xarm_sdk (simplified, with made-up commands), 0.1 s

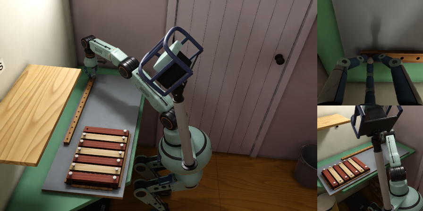R 492 -432 56, 0 0 -100, 58 82 0, 15, tips 0 -16 147, 14 8 147, -13 7 147. Base. Camera 182 1256 1262, -7 -76 -65, -100 3 6
arm.set_servo_cartesian([492.0, -431.9, 56.2, -180.0, 0.0, 144.7])
arm.set_gripper_position(88)
arm.move_thumb(0.0, -15.6, 146.6)
arm.move_index(13.6, 7.9, 146.5)
arm.move_middle(-12.9, 7.2, 146.6)
base.move(0.0, 0.0, 0.0)

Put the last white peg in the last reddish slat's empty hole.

arm.set_servo_cartesian([492.0, -431.9, 60.2, -180.0, 0.0, 144.7])
arm.set_gripper_position(0)
arm.move_thumb(0.0, -6.6, 142.6)
arm.move_index(2.6, 1.9, 141.5)
arm.move_middle(-4.9, 3.2, 141.6)
base.move(-0.2, 0.0, 0.0)
